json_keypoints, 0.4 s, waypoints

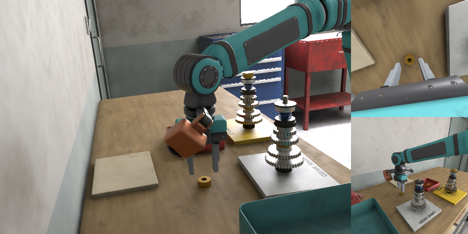R 647 507 48, 0 0 -100, -97 -25 0, 47. Camera 554 1173 402, 21 -93 -32, -98 -19 -8
{"arm": {"points": [647.3, 506.9, 167.7, 679.4, 515.0, 47.6, 614.9, 498.2, 47.8]}}

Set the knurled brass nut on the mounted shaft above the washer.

{"arm": {"points": [646.3, 506.8, 135.1, 678.4, 514.8, 15.1, 613.9, 498.1, 15.2]}}
